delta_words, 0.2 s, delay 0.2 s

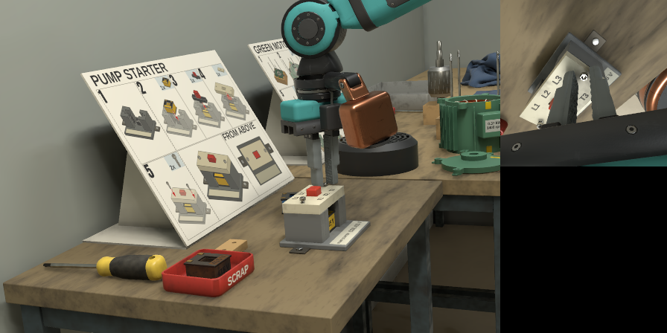R 91 251 1072, 0 100 0, 90 0 44, 15. Camera 1090, -2 21 98, 100 9 0

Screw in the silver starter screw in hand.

R right 0 ccw 32 close 15
